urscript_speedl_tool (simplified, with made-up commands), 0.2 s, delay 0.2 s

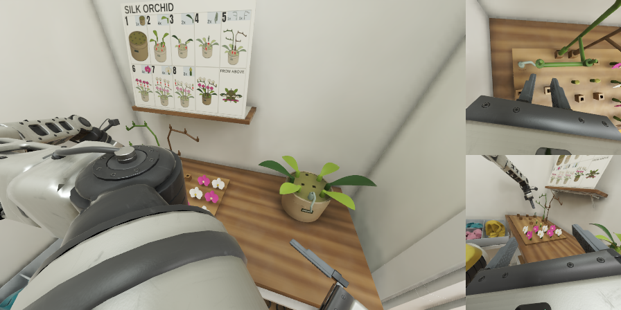R 80 338 100, -68 -2 73, 67 -42 61, 110. L -414 391 511, 30 87 39, 85 -6 -52, 30. Base. Head 61 36. Camera 518, 0 59 81, 100 0 0

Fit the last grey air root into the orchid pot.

right: speedl(in_tool([0.000, 0.000, 0.000, 0.00, 0.00, 0.00]), a=5)
right: rq_move(0)
left: speedl(in_tool([-0.012, -0.053, 0.053, 0.07, 0.01, -0.05]), a=5)
left: rq_move(186)
set_base([0.000, 0.000, 0.00])
set_head([0.00, 0.00])
